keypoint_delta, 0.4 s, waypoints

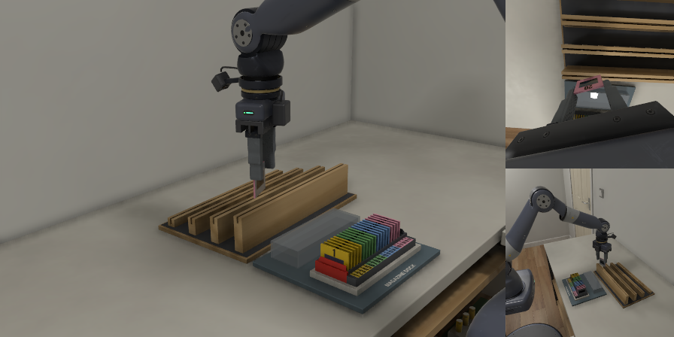R 7 314 904, 0 100 0, 36 0 93, 49. Base. Camera 458, -1 33 94, 100 3 0

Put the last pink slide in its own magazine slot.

R579499488530499500472499498
